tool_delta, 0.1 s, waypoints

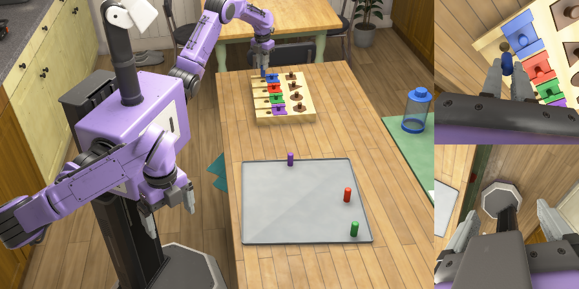R -163 742 678, 0 100 0, -77 0 -63, 94. L 125 963 1751, 0 100 -1, 75 -1 -66, 19. Base. Camera 1082, -5 62 78, 100 8 0

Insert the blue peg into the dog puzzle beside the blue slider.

R500500501500501500500 L506494513500501499481
